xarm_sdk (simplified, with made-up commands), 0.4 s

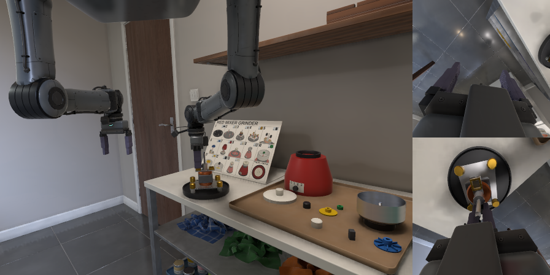R 400 -88 117, 0 0 -100, -100 -10 0, 11. L 381 233 189, 0 0 -100, -15 -99 0, 94. Base. Camera -559 -178 365, 99 5 -14, 5 -100 -5
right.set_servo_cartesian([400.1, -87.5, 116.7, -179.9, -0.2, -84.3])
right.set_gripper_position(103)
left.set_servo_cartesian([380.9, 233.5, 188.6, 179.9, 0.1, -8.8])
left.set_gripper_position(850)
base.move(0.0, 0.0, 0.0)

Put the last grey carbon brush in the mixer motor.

right.set_servo_cartesian([400.0, -87.6, 113.7, -179.8, -0.2, -84.4])
right.set_gripper_position(239)
left.set_servo_cartesian([381.0, 233.7, 188.8, 179.9, 0.1, -8.8])
